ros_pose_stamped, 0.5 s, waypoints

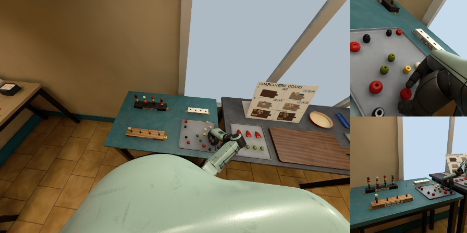R 369 -415 25, 0 14 -99, 100 -2 0, 17, tips 20 31 148, 20 82 150, 8 52 90, -13 48 80. Base. Camera 97 -25 927, 53 -19 -83, -34 -94 0
pose: {position: {x: 0.3695, y: -0.4151, z: 0.0246}, orientation: {x: -0.714, y: -0.697, z: -0.050, w: 0.049}}
gripper: {position: 0.0165}
thumb: {thumb_x: 0.0196, thumb_y: 0.0313, thumb_z: 0.1484}
index: {index_x: 0.0201, index_y: 0.0817, index_z: 0.1497}
middle: {middle_x: 0.0079, middle_y: 0.0521, middle_z: 0.0895}
ring: {ring_x: -0.0133, ring_y: 0.0484, ring_z: 0.0797}
base: {forward: 0.0000, left: 0.0000, turn_left: 0.000}

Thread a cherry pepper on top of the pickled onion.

pose: {position: {x: 0.3701, y: -0.4134, z: 0.0384}, orientation: {x: -0.713, y: -0.698, z: -0.050, w: 0.048}}
gripper: {position: 0.0000}
thumb: {thumb_x: 0.0205, thumb_y: 0.0452, thumb_z: 0.1460}
index: {index_x: 0.0216, index_y: 0.0677, index_z: 0.1474}
middle: {middle_x: 0.0078, middle_y: 0.0512, middle_z: 0.0857}
ring: {ring_x: -0.0133, ring_y: 0.0484, ring_z: 0.0757}
base: {forward: 0.0000, left: 0.0000, turn_left: 0.001}
